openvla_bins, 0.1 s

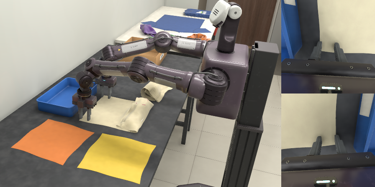R -200 12 1789, -7 89 45, -95 -19 24, 33. L -280 119 1569, -6 89 46, 95 19 -24, 32. Base. Camera 845, 6 -89 -45

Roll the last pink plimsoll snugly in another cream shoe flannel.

128 128 128 128 128 128 78 128 129 128 128 128 128 74 128 128 128
